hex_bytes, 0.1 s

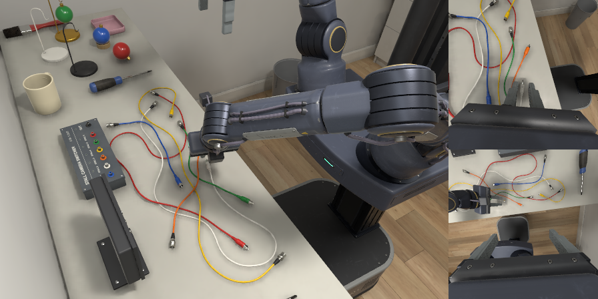R -8 374 772, 0 100 0, -45 0 89, 110. L -14 663 631, -11 86 49, 97 0 22, 22. Base. Camera 1521, 3 72 70, 100 -4 0

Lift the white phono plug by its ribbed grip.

8008008008008008000007D080184C800800800CDE800800800
